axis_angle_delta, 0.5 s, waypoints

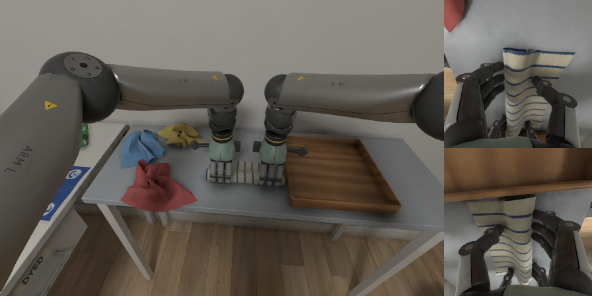R 626 -98 22, 0 1 -100, -100 1 0, 48, tips 0 -34 145, 23 32 147, 0 31 147, -23 31 147. L 626 49 22, 0 0 -100, 100 -2 0, 48, tips 0 34 145, 23 -32 147, 0 -32 147, -23 -32 147. Base. Camera 140 7 550, 75 7 -66, 9 -100 0

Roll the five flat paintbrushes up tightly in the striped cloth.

right position: 0.0 0.0 0.0; gripper: 3.1; thumb: 0.0 0.9 0.0; index: 0.0 -0.9 0.0; middle: 0.0 -0.9 0.0; ring: 0.0 -0.9 0.0
left gripper: 3.0; thumb: 0.0 -0.9 0.0; index: 0.0 1.1 0.0; middle: 0.0 0.9 0.0; ring: 0.0 0.9 0.0
base: 0.0 0.0 0.0
